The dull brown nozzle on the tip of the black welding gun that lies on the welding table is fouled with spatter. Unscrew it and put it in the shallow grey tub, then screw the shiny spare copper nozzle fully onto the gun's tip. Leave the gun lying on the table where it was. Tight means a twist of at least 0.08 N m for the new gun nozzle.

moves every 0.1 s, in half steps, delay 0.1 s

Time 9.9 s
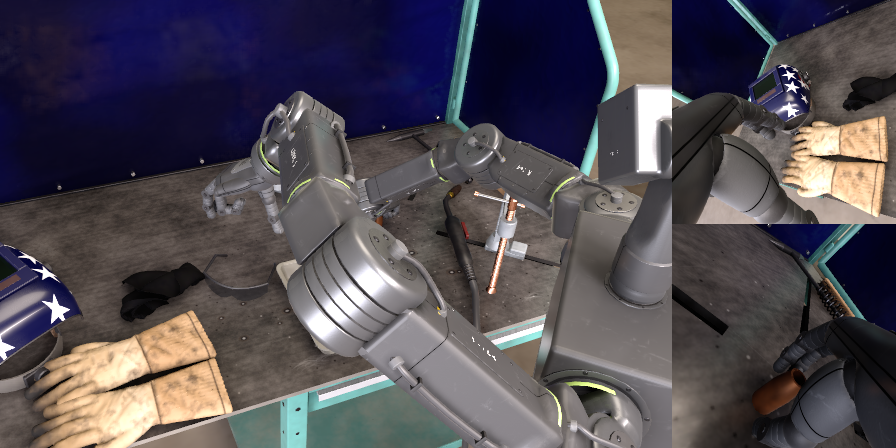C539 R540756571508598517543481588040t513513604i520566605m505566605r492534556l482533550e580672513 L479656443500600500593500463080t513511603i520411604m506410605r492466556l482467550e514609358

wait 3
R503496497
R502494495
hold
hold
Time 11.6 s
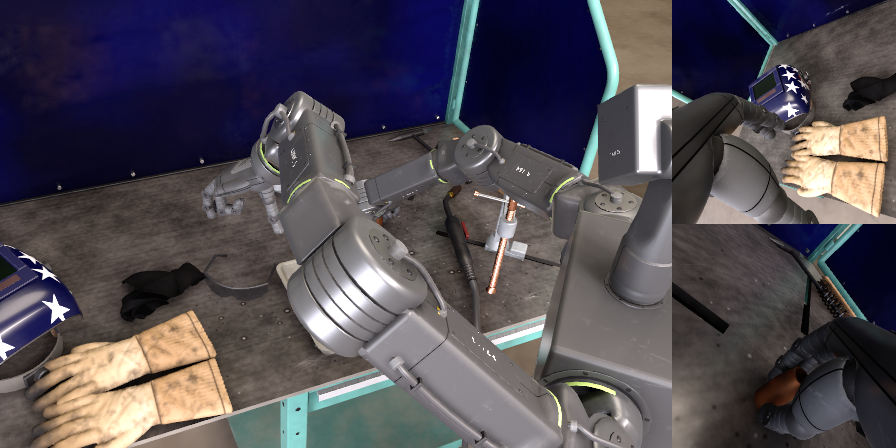C539 R540756571508598517544481588018t513524604i520554606m505555605r492534556l482533550e580672513 L479656443500600500593500463080t513511603i520411604m506410605r492466556l482467550e514609358

Rt501511497i499494498m500494498r500500497
Ri499495499l501500498
R501496497r500500498l501500498
Ri500495499r500500498l500500498
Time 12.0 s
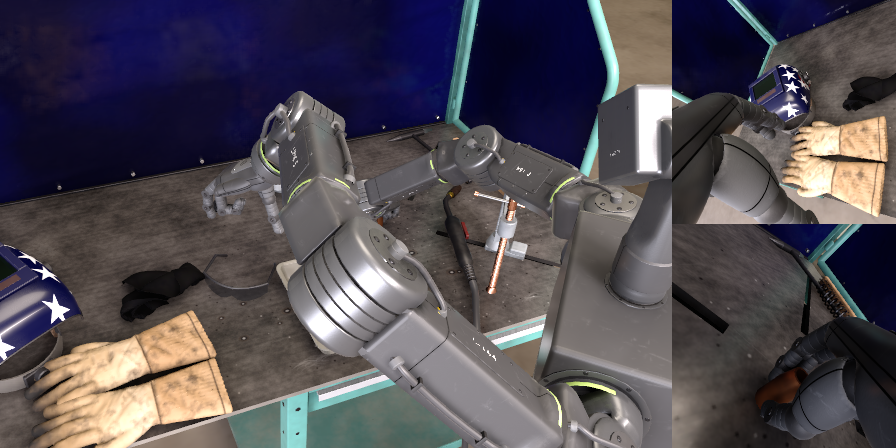C539 R540756571508598517544481588014t513527604i519553605m506554604r492534553l482533548e580672513 L479656443500600500593500463080t513511603i520411604m506410605r492466556l482467550e514609358

Rr500500498l500500498
Ri499494498m499496499r500500498l500500498
hold
R503492497t501509497r500500498l500501498
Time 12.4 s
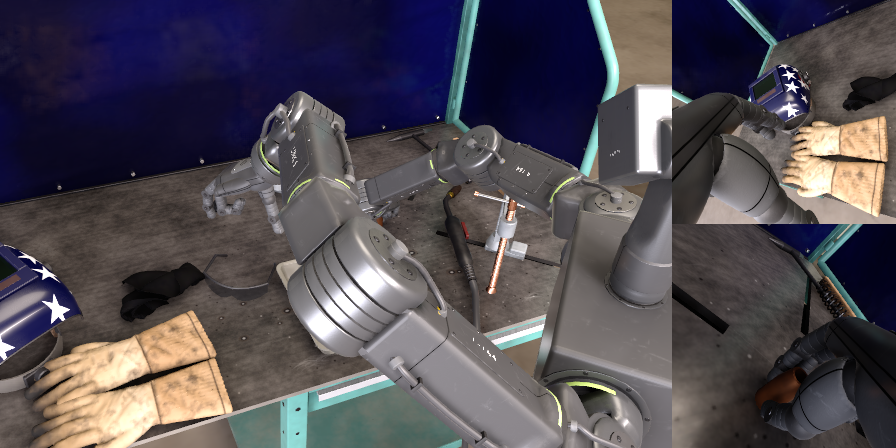C539 R540756572508598517544481588013t513527604i520552605m505553604r492533551l482533546e580672513 L479656443500600500593500463080t513511603i520411604m506410605r492466556l482467550e514609358

R503482497
R499462492498500501500
R494440483497500503500i500495499r500501499l500501499
R480422465492500507500
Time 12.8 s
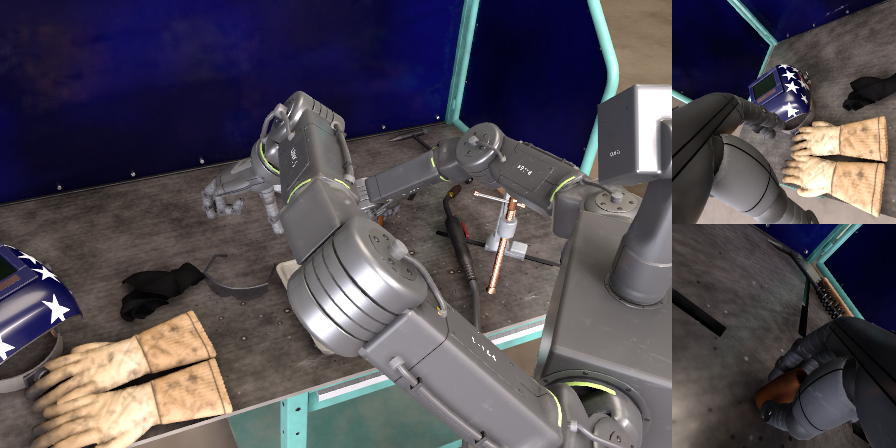C539 R540754571508598517544481588013t513527604i519552605m505553604r492533549l482534544e581671514 L479656443500600500593500463080t513511603i520411604m506410605r492466556l482467550e514609358

R466414440485502512500
R450412414477500517500
R437418391471496520500t500509498m500496499r500501499
R429424375472490521500e510452505 Le500502506
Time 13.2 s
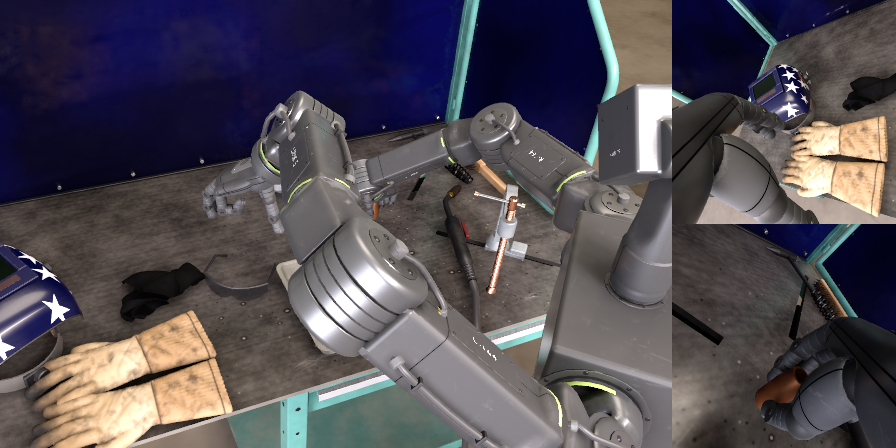C539 R535742564503599510545490589013t513527603i520552605m505553604r492534548l482535543e586662517 L479656443500600500593500463080t513511603i520411604m506410605r491466556l482467550e514609358

R425432366474484521500e495448498
R423442360477474517500t501510497i499494498m500495498r499501499
R424452356480464514500
R426466351487454511500
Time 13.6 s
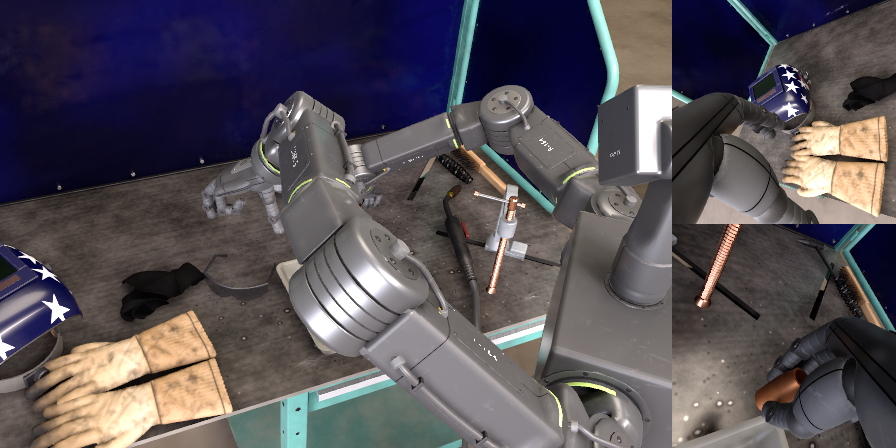C539 R523731543491599496538508592013t512527604i520552605m505553604r492535547l482535543e587654517 L479656443500600500593500463080t513511603i520411604m506410605r492466556l482467550e514609358

R426480346495444508500
R427496342502436506500
R430510340508428503500e433492470
R432522340513426501500
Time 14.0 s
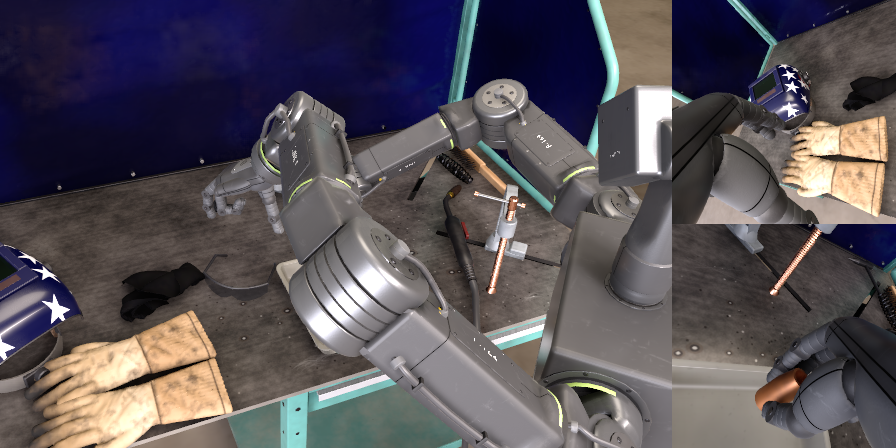C539 R511727519488599488511513599013t512527604i520552605m505553604r491536547l482535543e582651515 L479656443500600500593500463080t513511603i520411604m506410605r492466556l482467550e514609358

R437534340520424501500t503510497
R440542343523428500500
R443546346528434500500
R447548355530442501500
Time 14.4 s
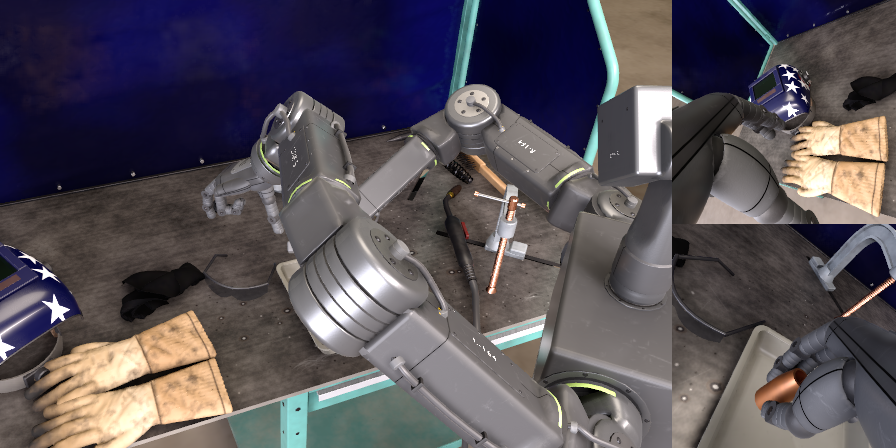C539 R500732495492600494470503595013t513527604i520552605m505553604r491536547l482535543e569652508 L479656443500600500593500463080t513511603i520411604m506410605r492466556l482467550e514609358

R453548366530452506500e397522404
R461552386527462505500e407520401
R470556411522474507500 Le494508500
R481562439517482504500
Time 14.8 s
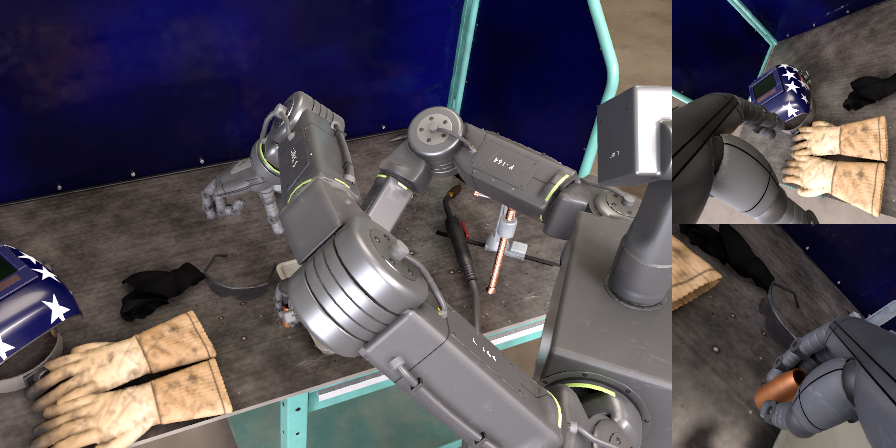C539 R492740473491599509444488582013t513527604i520552605m505552604r491536547l482535543e552655494 L478656443500600500593500463080t513511603i520411604m506410605r492466556l482467550e514609358

R489566466
R496562484
R500554496
R504538499
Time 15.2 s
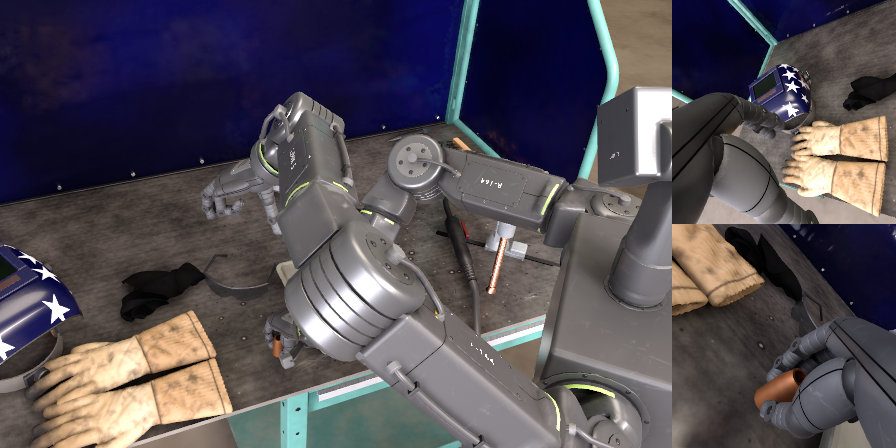C539 R489750466488598515438481576013t513527604i520552605m505552604r491536547l482535543e546662485 L478656442500600500593500463080t513511603i520411604m506410605r492466556l482467550e514609358

R502524499
R502512499t501507498i498495499m501497500
hold
R502500499
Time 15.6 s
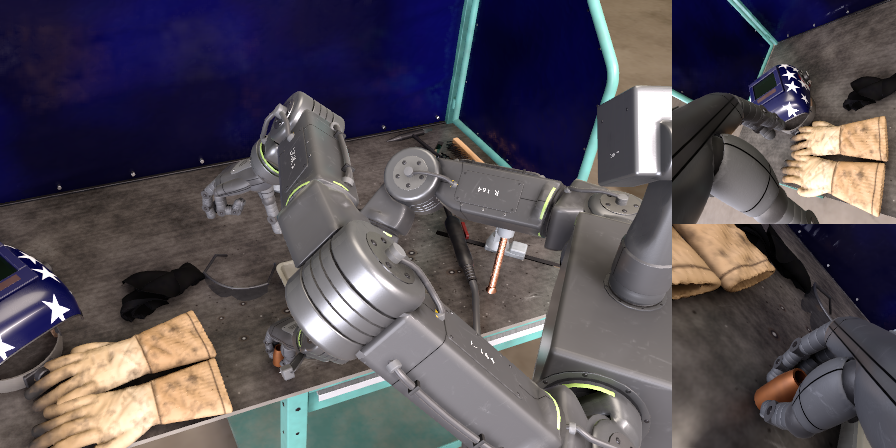C539 R489755466488598515438481576013t513527604i520552605m505553604r491536547l482535543e545666484 L479656443500600500593500463080t513511603i520411604m506410605r492466556l482467550e513609358

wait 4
R503500501
hold
hold
Rt500504499i500498499m500498499
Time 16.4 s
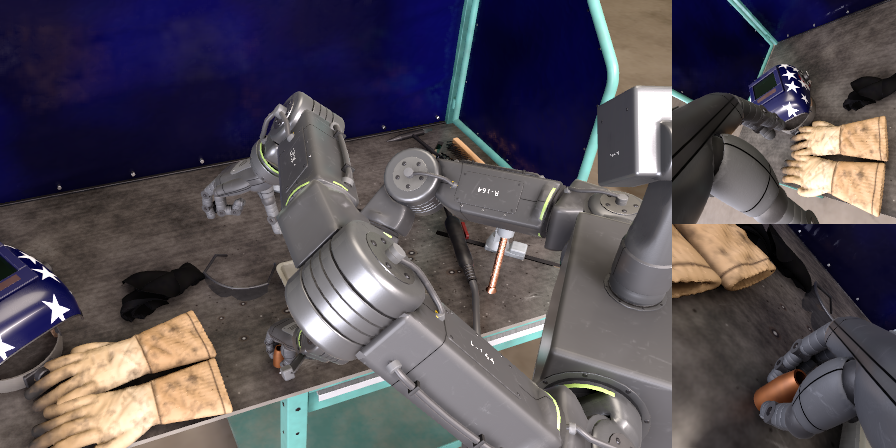C539 R489756466488598515438481576013t513526604i519552605m506553605r491536547l482535543e545667484 L478656442500600500593500463080t513511603i520411604m506410605r492466556l482467550e513609358

Rt499500500i500499500m500499500
Rt500499500i500501500m500501500
Rt500499500i500502500m500502500
Rt500498500i500503500m500503500
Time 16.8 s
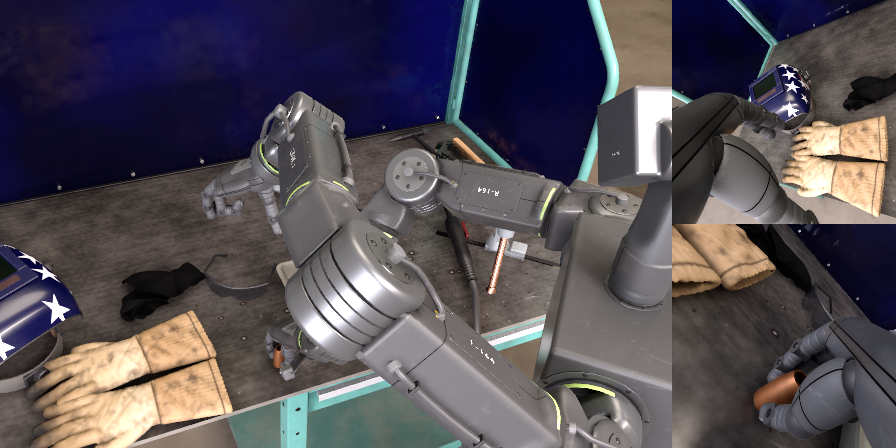C539 R489756466488598515438481576016t513525604i520553606m506554605r491536547l482535543e545667484 L478656442500600500593500463080t513511603i520411604m506410605r492466556l482467550e513609358

Rt500497500i500503500m500503500
Rt500492500i500509500m500508500r500499503l500500501
Rt500487500i500513500m500513500l501498503
Rt500487500i500513500m500513500r500499506l500498504
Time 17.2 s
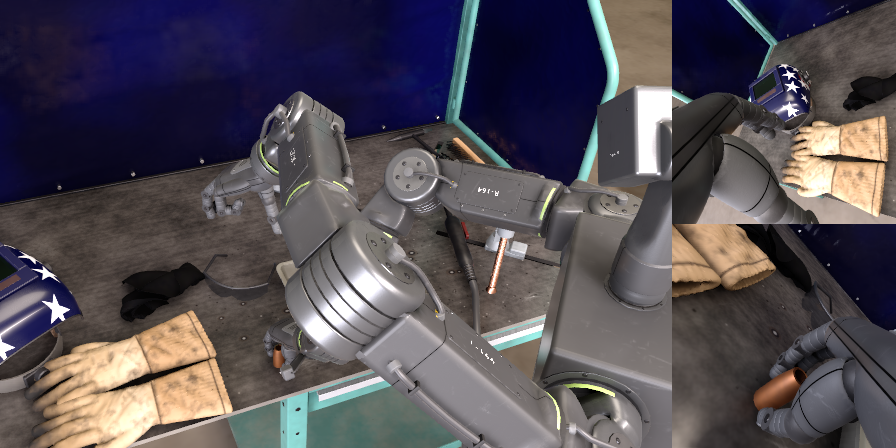C539 R489756466488598515438481576029t512519604i520560606m506560605r491535548l482535544e545667484 L478656443500600500593500463080t513511603i520411604m506410605r492466556l482467550e513609358

Rl500499502
Rl500500501
Rr500500502l501500501
hold
Rl500500501
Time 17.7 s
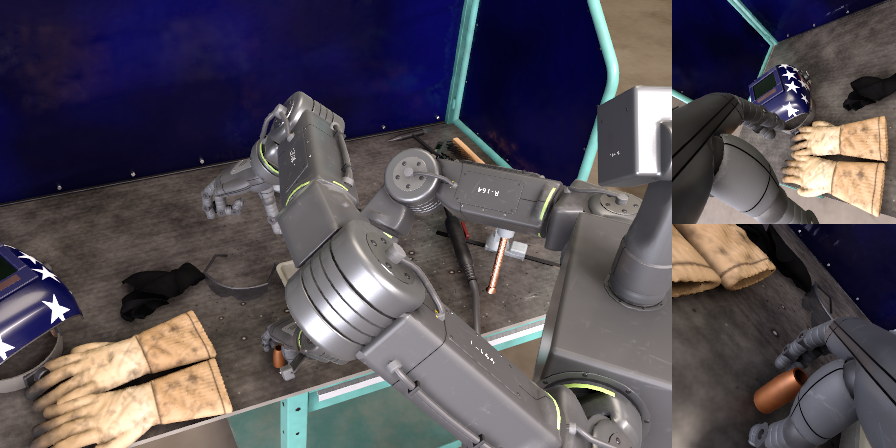C539 R489756466488598515438481576050t512508604i520570606m506571605r491534554l482533548e545667484 L478656443500600500593500463080t513511603i520411604m506410605r492466556l482467550e513609358

Rm499500500r500500501l500500501
Rl500500501
R502494499l500500501
R502486499l500500501
R503470501
R501452502498500501500l501500501
R494434519488502509500
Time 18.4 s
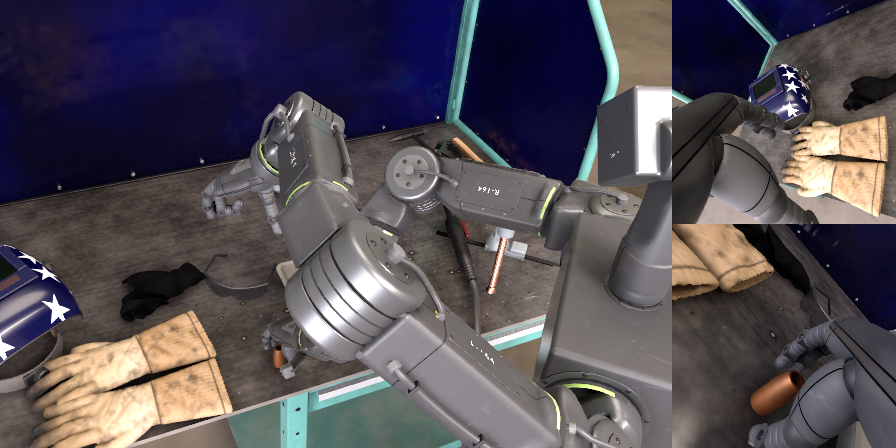C539 R489754466488598515438481576050t512508604i520570606m505571605r491534555l482533549e546665484 L478656442500600500593500463080t513511603i520411604m506410605r492466556l482467550e513609358

R486424546472504521500
R469420580448510539500
R452422610427516556500
R442424629414526565500e623504609
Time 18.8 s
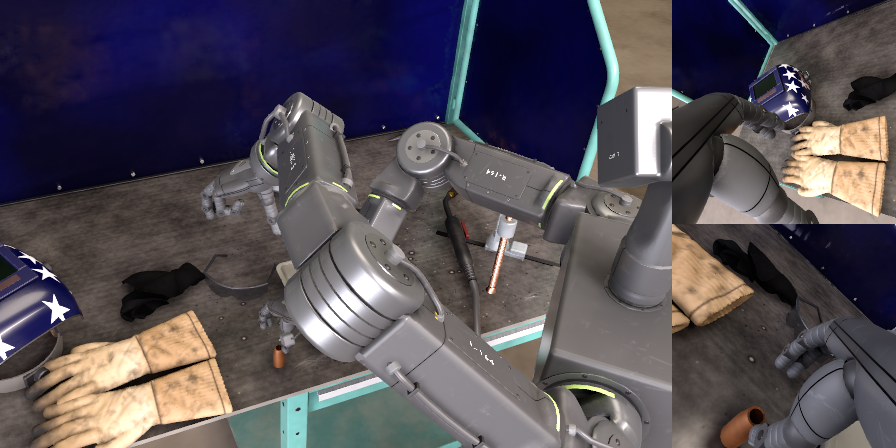C539 R486743471479598503441485580050t512508604i520570606m505571605r491534555l482533550e552658494 L478656442500600500593500463080t513511603i520411604m506410605r492466556l482467550e513609358

R439424643408536567500e615522589 Le497506503
R440426647405544564500e597530564
R440428645403552560500
R447434642402556557500
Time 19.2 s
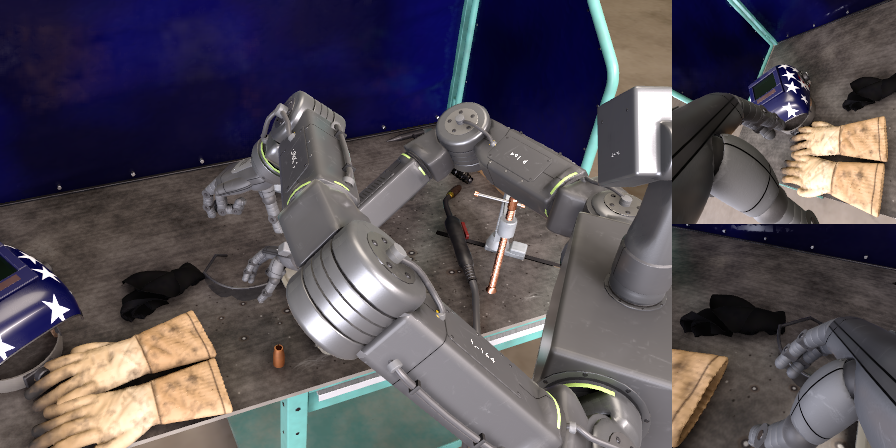C539 R475731491445576466458510590050t512508604i520570606m505571605r491534555l482533550e570660510 L479656443500600500593500463080t513511603i520411604m506410605r491466556l482467550e513610358

R455440639400558553500
R464444636400558551500
R470448629400558551500
R477454618400558551500
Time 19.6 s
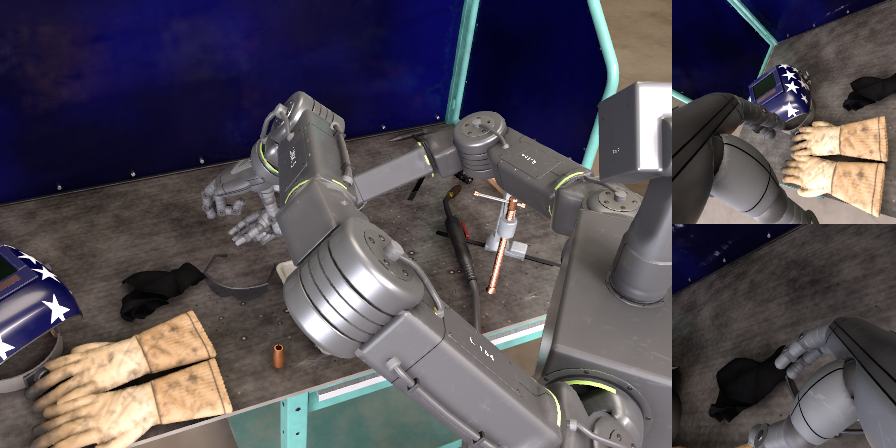C539 R465720513416533457477550583050t512508604i520570606m505571605r491534555l482533550e577666513 L479656443500600500593500463080t513511603i520411604m506410605r492466556l482467550e513609358

R482458605400558551500
R486462593400556553500
R487464584399554556500
R491466576401552559500
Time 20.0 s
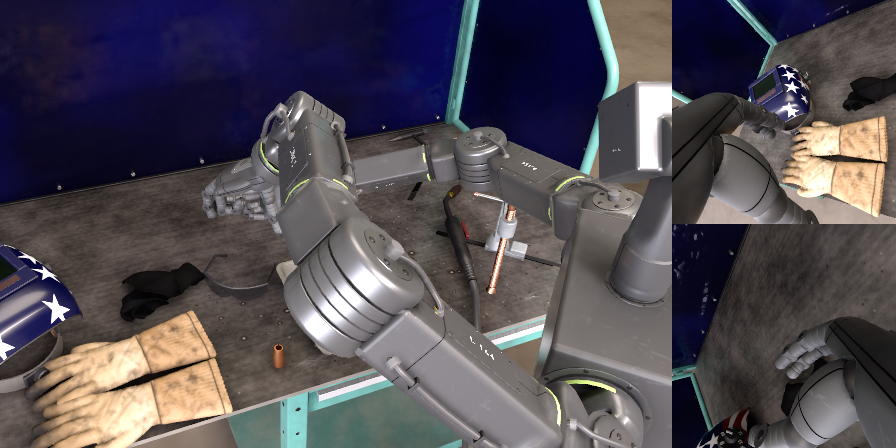C539 R461711532403488480480583552050t512508604i520570606m505571605r491534555l482533550e578674512 L479656443500600500593500463080t513511603i520411604m506410605r492466556l482467550e513609358

R492466569401552561500
R496464563403550565500
R501460559404548569500
R510454560406548574500
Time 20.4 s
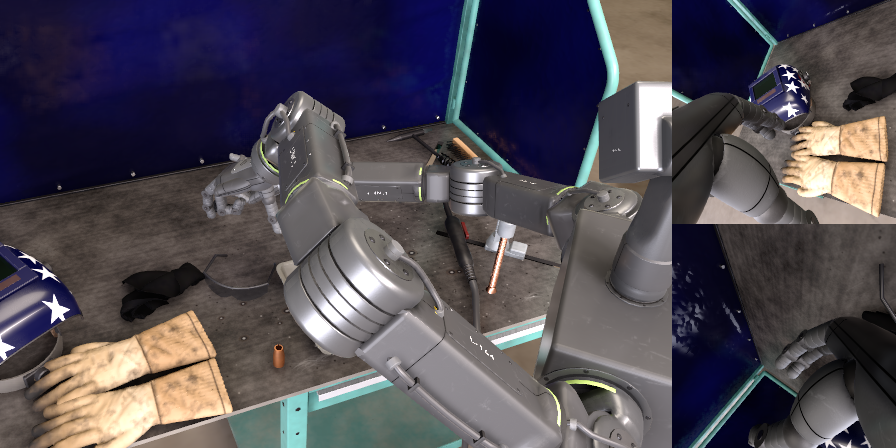C539 R459703545412457522459591511050t512508604i520570606m505571605r491534555l482533550e575686506 L479656443500600500593500463080t513511603i520411604m506410605r492466556l482467550e513609358

R519450561410548577500
R532444563413548580500
R548442565416548583500
R567438569418548587500
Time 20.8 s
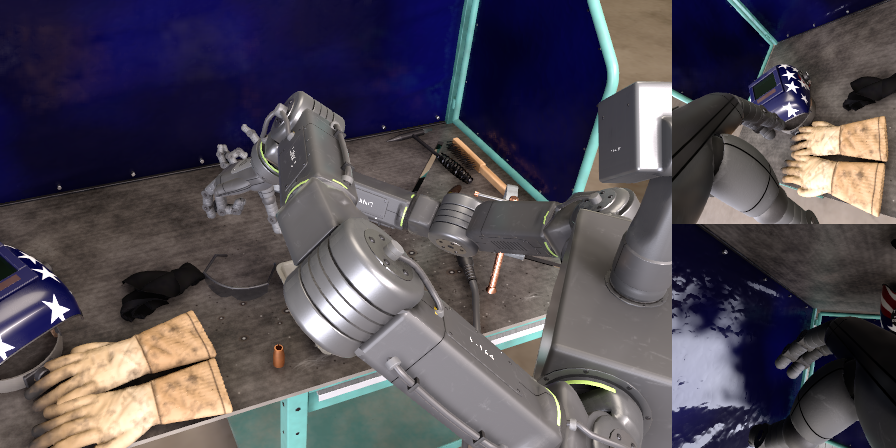C539 R461693557444449565425564485050t512508604i520571606m505571605r491534555l482533550e568698493 L479656443500600500593500463080t513511603i520411604m506410605r492466556l482467550e513609358

R585436572420548588500
R605438573423550589500
R621444571425554589500
R636458566427556588500
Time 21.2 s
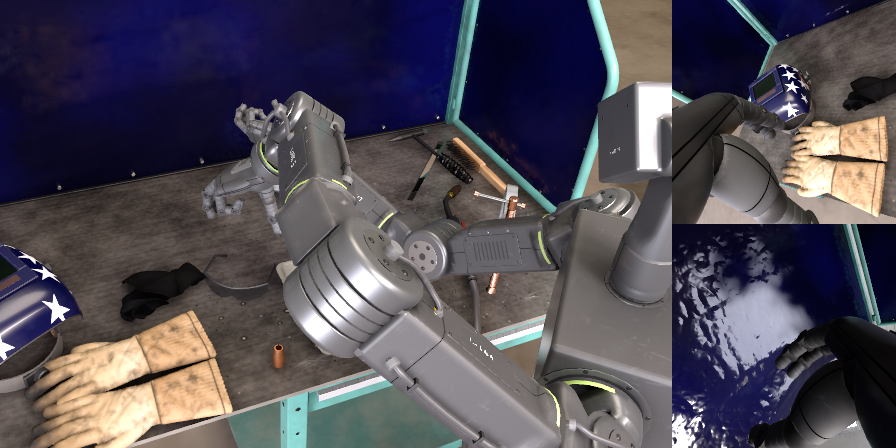C539 R474681571485468593402515489050t512508604i520571606m505571605r491534555l482533550e555698478 L479656443500600500593500463080t513511603i520411604m506410605r492466556l482467550e513609358

R650474556426560586500
R656492543427562584500
R661508529429568583500
R658524510431572578500
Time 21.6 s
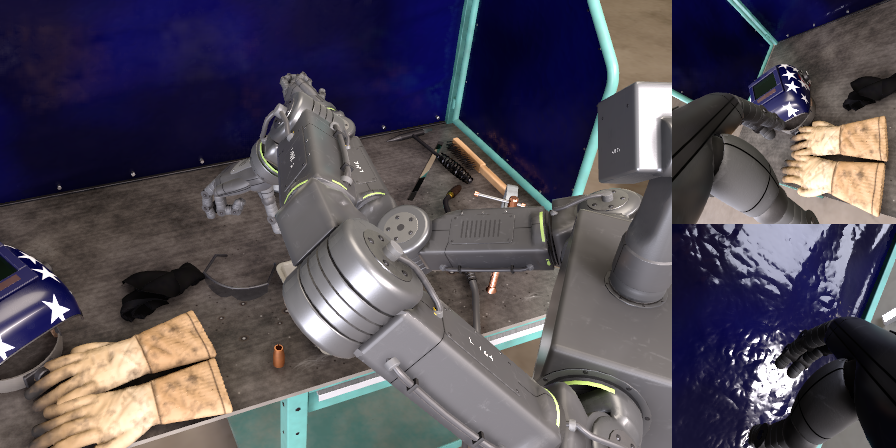C539 R499676582522509597408469524050t512508604i520571606m505571605r491534555l482533550e541681466 L478656443500600500593500463080t513511603i520411604m506410605r492466556l482467550e513609358

R655540490434578574500
R647556470436582569500
R640572451441588565500e497434499 Le499504503
R631584435448594560500e501462502
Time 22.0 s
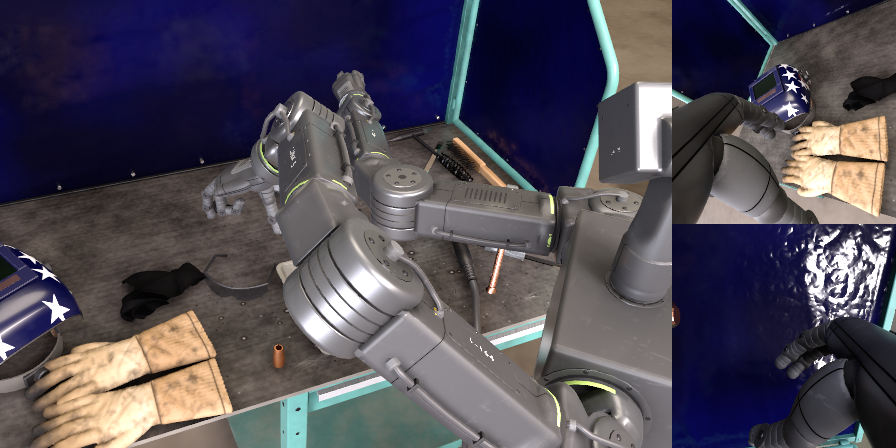C539 R526683583544555571445453569050t512508604i520571606m505571605r491534555l482533550e536660463 L479656443500600500593500463080t513511603i520411604m506410605r492466556l482467550e513609358

R625592424454598554500
R617598415463602548500
R611604409469604542500e504512516 Le499504503
R604606407478606536500e508500527 Le499502503
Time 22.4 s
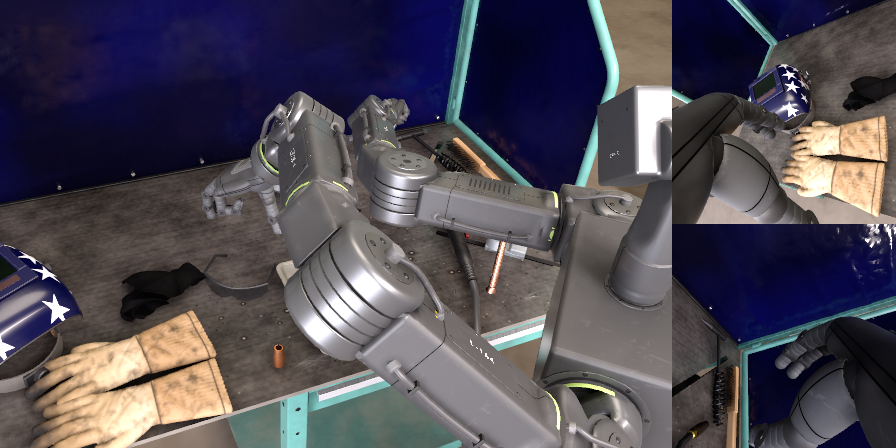C539 R547698571547584528503467594050t512508604i520571606m505571605r491534555l482533550e536656463 L479656443500600500593500463080t513511603i520411604m506410605r492466556l482467550e513610358

R599608413482604532500e514484542
R594606421489602528500e520480559
R589604432494600524500e528484573
R584600445498596522500e528516573
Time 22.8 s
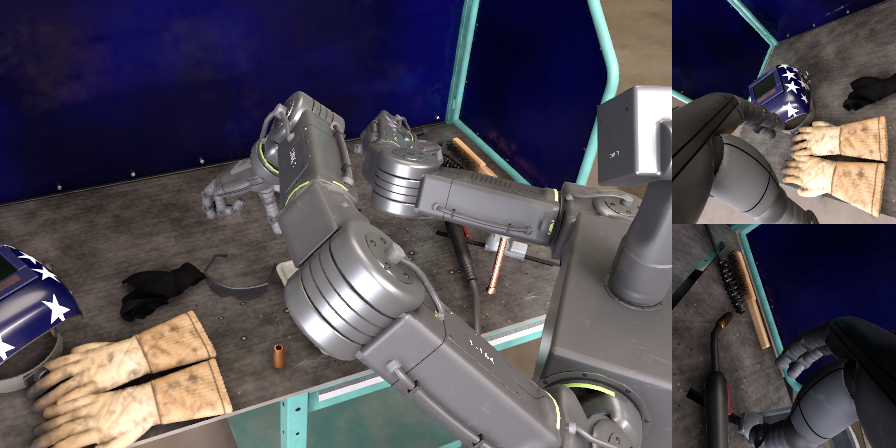C539 R563716557535594494559483579050t512508604i520571606m505571605r491534555l482533550e538655468 L479656443500600500593500463080t513511603i520411604m506410605r492466556l482467550e513609358

R581598459500592522500e530548568 Le499502503
R577594471502586521500
R569586480503574520500
R557568487504560516500
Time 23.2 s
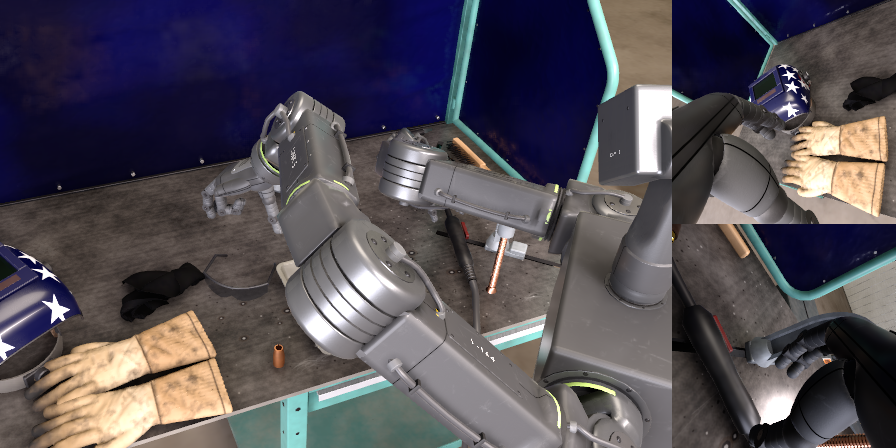C539 R575732549516597480592493538050t512508604i520571606m505571605r491534555l482533550e542659479 L479656443500600500593500463080t513511603i520411604m506410605r492466556l482467550e513609358

R541548491504542511500
R528528494503526507500
R513514495
hold
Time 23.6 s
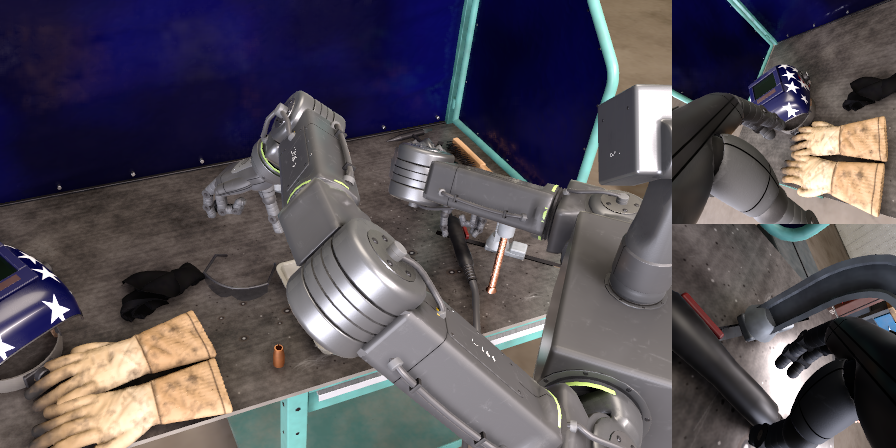C539 R583742547503598479599499511050t512508604i520571606m505571605r491534555l482533550e547664486 L479656443500600500593500463080t513511603i520411604m506410605r492466556l482467550e513609358

hold
R501498497
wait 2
R504502500
R507508502
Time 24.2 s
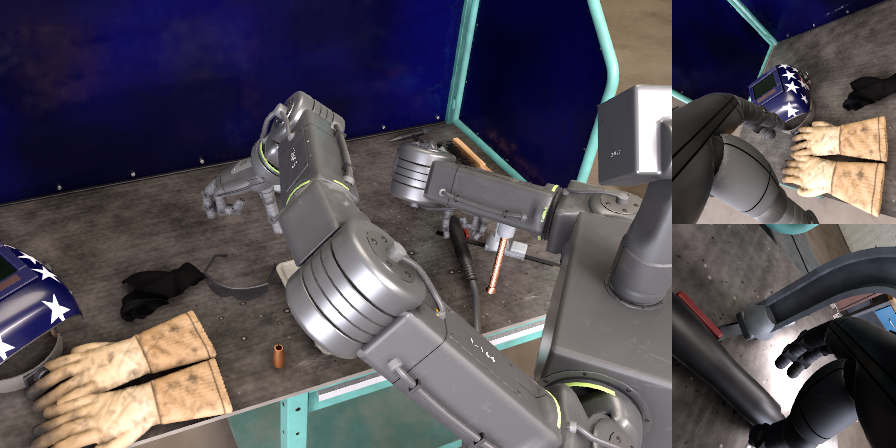C539 R583743547502598480600500509050t512508604i520571606m505571605r491534555l482533550e547665487 L479656443500600500593500463080t513511603i520411604m506410605r491466556l482467550e513609358

R513520506
R516530509e517522521
R518540508
R515544505
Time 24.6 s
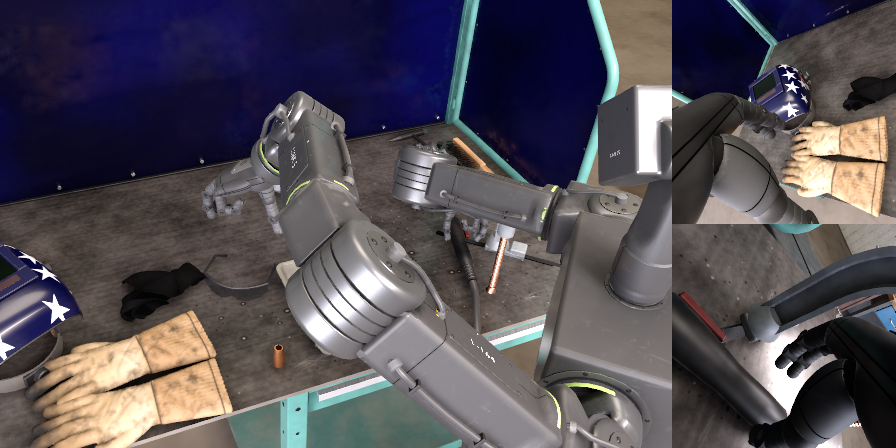C539 R585746548502598479600500509050t512508604i520571606m505571605r491534555l482533550e549667488 L479656443500600500593500463080t513511603i520411604m506410605r491466556l482467550e513609358

R511542500
R507538495
R504528494
R502518493
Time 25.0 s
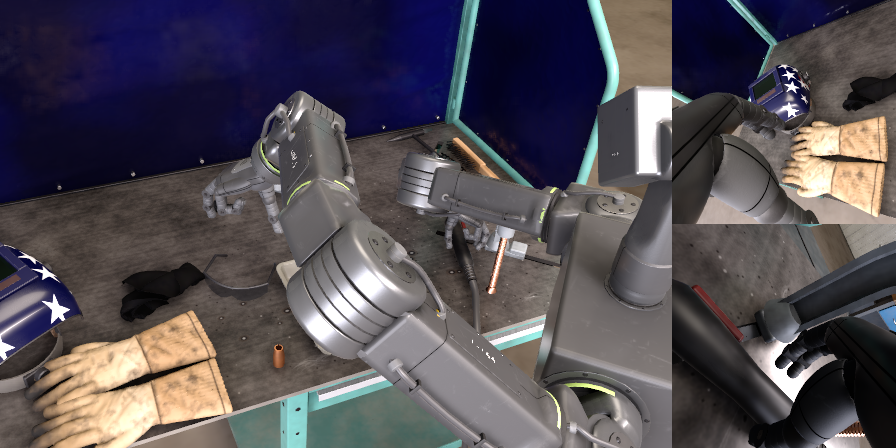C539 R586753549502598479600500509050t512508604i520571606m505571605r491534555l482533550e551672490 L479656443500600500593500463080t513511603i520411604m506410605r492466556l482467550e514610358

R502508495
hold
R501500497
hold
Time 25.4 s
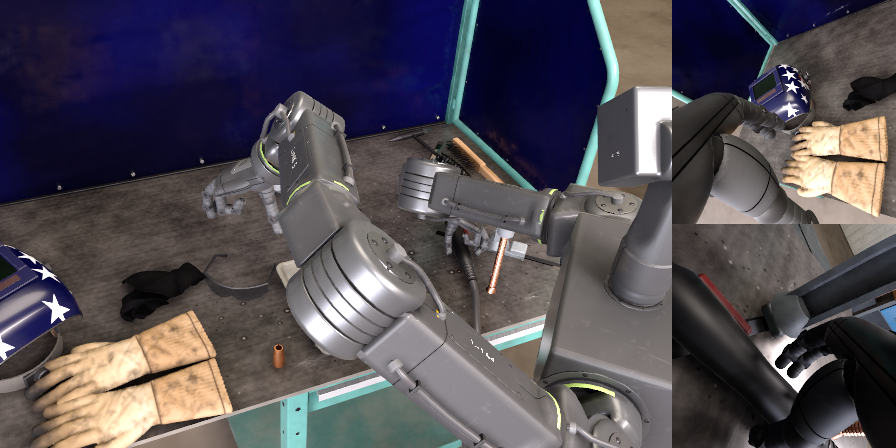C539 R587756549502598480600500509050t512508604i520571606m505571605r491534555l482533550e551674490 L479656443500600500593500463080t513511603i520411604m506410605r492466556l482467550e514610358

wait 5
R500498496
hold
hold
hold
R501500497t500503500i500498500m500497500
R499504498t500505500i500496500m500495500
R500508500t500505500i500496500m500495500
R499508498t500505500i500495500m500495500
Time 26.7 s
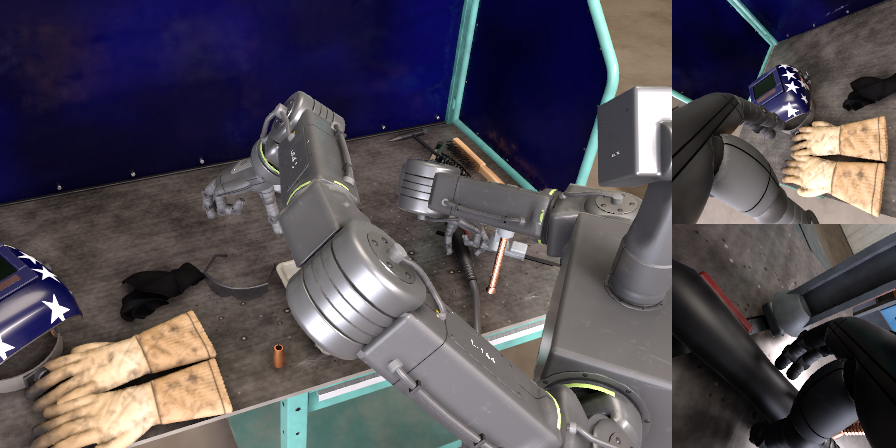C539 R586756549502598480600500509046t512510604i520569606m505568605r491534555l482533550e551674490 L479656443500600500593500463080t513511603i520411604m506410605r492466556l482467550e514610358

Rt500504500i500495500m500495500
Rt500504500i500495500m500495500
Rt500504500i500494500m500495500
R503498497t500504500i500494500m500495500
